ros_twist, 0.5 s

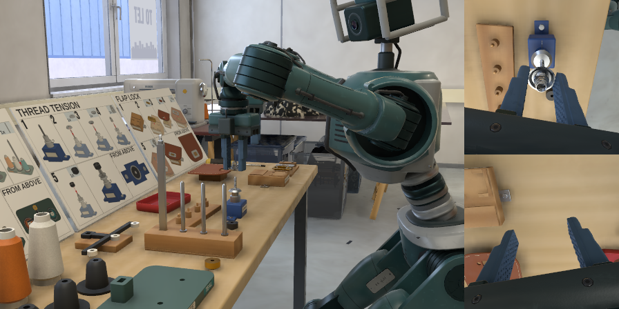R 346 -112 154, 0 0 -100, 0 100 0, 58. L 377 106 121, -1 0 -100, -92 38 1, 29. Base. Camera 233 1295 358, 12 -98 -17, -99 -12 -1

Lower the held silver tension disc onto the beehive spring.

right_twist: {linear: {x: 0.000, y: 0.000, z: 0.000}, angular: {x: 0.00, y: 0.00, z: 0.00}}
right_gripper: {position: 0.058}
left_twist: {linear: {x: 0.000, y: 0.000, z: -0.034}, angular: {x: 0.00, y: 0.00, z: 0.00}}
left_gripper: {position: 0.000}
cmd_vel: {linear: {x: 0.000, y: 0.000}, angular: {z: 0.000}}
